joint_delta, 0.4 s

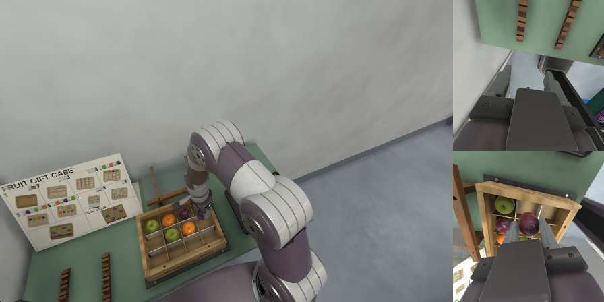R joints -14 28 40 92 0 20 82, 410 -99 132, 0 0 -100, -92 -38 0, 43. L joints 50 10 46 108 -1 15 -49, 244 408 169, -1 0 -100, 0 -100 0, 70. Torso joints 808. Base. Camera 16 -30 884, 63 -28 -72, -40 -92 0

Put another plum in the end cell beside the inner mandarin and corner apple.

R504531508480500481497498 L499501500499499500502500
